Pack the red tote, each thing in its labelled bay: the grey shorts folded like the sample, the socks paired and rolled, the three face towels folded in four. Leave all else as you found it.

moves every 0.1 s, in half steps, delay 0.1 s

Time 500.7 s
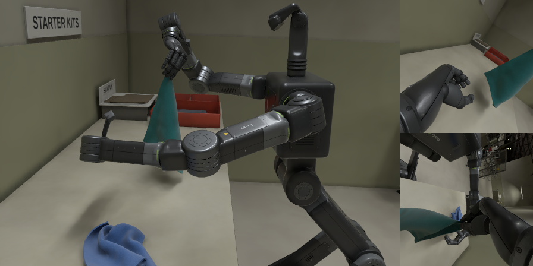C517 R473546573465587466569500428000t516539625i522551626m504546624r488547622l472549609e504559643 L440604533561545565573500432026t515473625i521433625m504433625r488432621l473430609e503580468

R504498501499494502500e505490510 L500498506
hold
L502498501
hold
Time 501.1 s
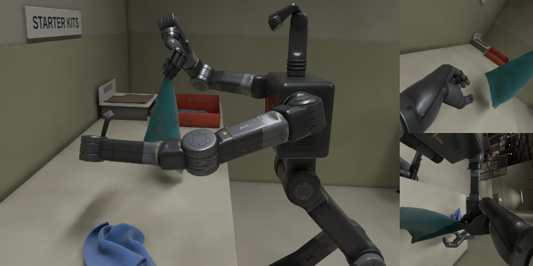C517 R474546573465587464572501431000t516539625i522551626m504546624r488547622l472549609e504557644 L440604534561545565573500432026t515473625i521433625m504433625r488432621l473430609e503580469

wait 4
R504498499 L504498501
hold
hold
R503498499
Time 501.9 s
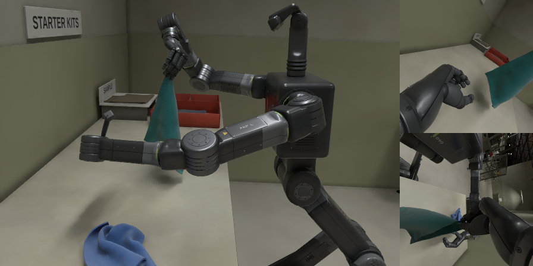C517 R474546573465587464572500431000t516539625i522551626m504546624r488547622l472549609e504557644 L440604534561545565573500432026t515473625i521433625m504433625r488432621l473430609e503580469

hold
hold
hold
hold
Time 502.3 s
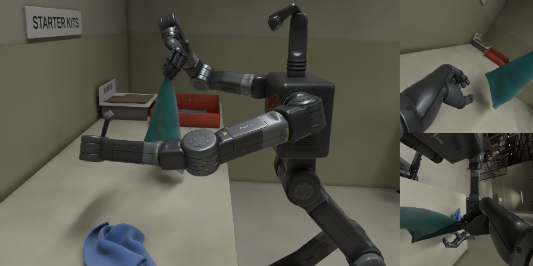C517 R474546573465587464572500431000t516539625i522551626m504546624r488547622l472549609e504557644 L440604534561545565573500432026t515473625i521433625m504433625r488432621l473430609e503580469

hold
hold
R504498499500498500500 L505494504502502501500t500501500i500499500m500499500r500499500l500499500
L506492506500504500500
R507500498500496500500 L508490507499504502500
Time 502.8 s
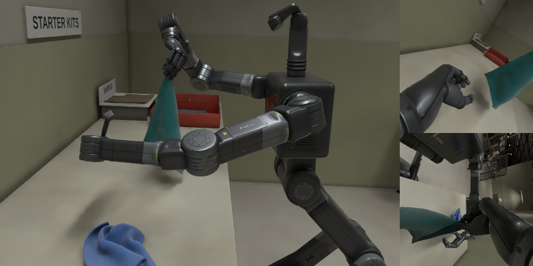C517 R474546573465587464573500431000t516539625i522551626m504546624r488547622l472549609e504557644 L440604534561544565573500432026t515474624i521433625m504433625r488432621l473430609e503580469

R509500499500496500500 L508488507499504502500
R511500497500494500500 L510486509499506502500
R511498497500494500500 L511484512499508504500
R511500497500494500500 L512482514497508503500
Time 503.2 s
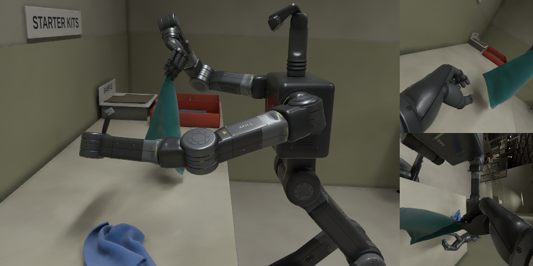C517 R475546572466587463574500433000t516539625i522551626m504546624r488547622l472549609e504557644 L441602536563545563571500429027t515474624i521432625m504432625r488431621l473430609e502580470

R511500497500494500500 L514480515497508503500
R512502495500492500500 L515476518497510503500
R515500494500490500500 L517476518498512506500e492480510
R515502492500490500500 L517474520498512506500
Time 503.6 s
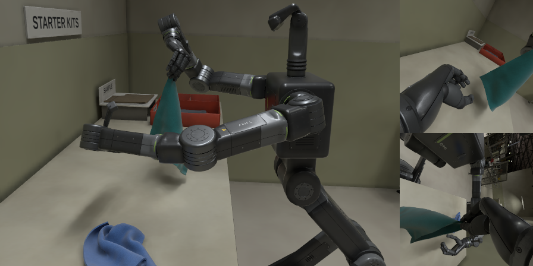C517 R477547572468587462577500436000t516539625i522551626m504546624r488547622l472549609e504558643 L443599538565547559567500426027t515474624i521432625m504432625r488431621l473430609e501578471

R517500493500490500500 L518472521498512506500
R517502493500490500500e500498500 L520470523496514505500
R519502494500488500500e501494503 L522468524496514507500
R519502494500488500500e503492505 L522468524496514507500
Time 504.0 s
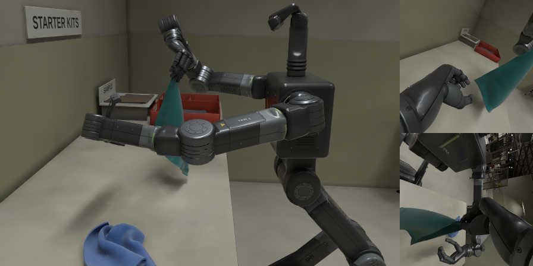C517 R479547570471587460581500442000t516539625i522551626m504546624r488547622l472549609e504558642 L446594542568551552560502420027t515474624i521432625m504432625r488431621l473430609e500574473

R519502494500488500500e501492503 L522468524496514505500
R520502492500488500500 L522468524496516505500
R519502494500488500500 L522468524496516505500
R519502494500488500500 L522468524498516508500
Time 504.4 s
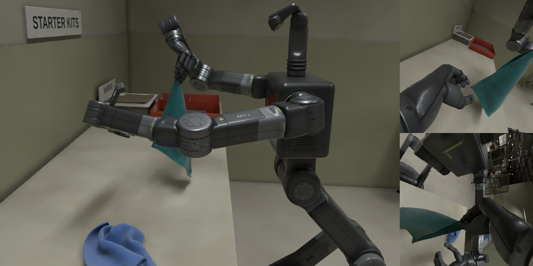C517 R483548569475587457586500449000t516539625i522551626m504546624r488547622l472549609e504557643 L450588547571555543551501414027t515474624i521432625m504432625r488431621l473430609e499570475

R517502493501488498500 L521468526498514508500
R518504491503488499500 L520468523496514505500
R518502491502488501500 L520470521496514505500
R517502493500490500500 L518472521496512505500
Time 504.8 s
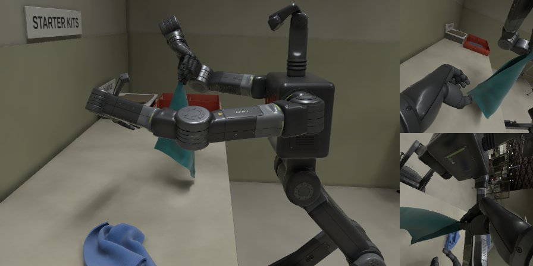C517 R486549567479587456590500456000t516539625i522551626m504546624r488547622l472549609e503558642 L454583551573559535542501409027t515474624i521432625m504432625r488431621l473430609e497567479

R515500494500490500500 L517476518498512506500
R515502494500492500500 L517476518499510504500
R513500494500492500500 L516480516499510504500
R512500495500494500500 L515480513497508503500
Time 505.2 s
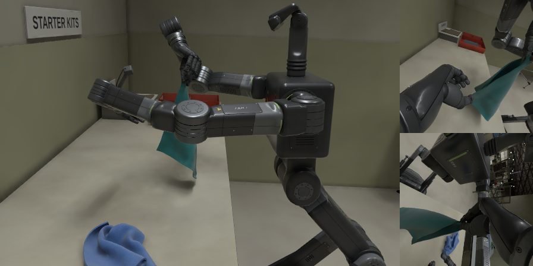C517 R489550566481587455592500461000t516539625i522551626m504546624r488547622l472549609e503558640 L456579554573562529536501407027t515474624i521432625m504432625r488431621l473430609e496563483

R512500495500494500500 L513482513497508503500
R509500497500494500500 L510484509499506504500
R509500497 L510488509499506502500
R508500496500496500500 L508488507499504502500
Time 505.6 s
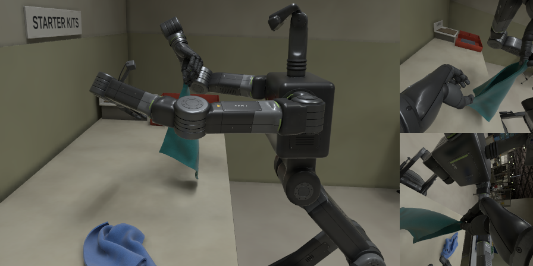C517 R490550566483587454594500465000t516539625i522550626m504546624r488547622l472549609e502559639 L458576557573564524531500405027t515474624i521432625m504432625r488431621l473430609e496561486

L509492505499504502500
L506494502
hold
hold
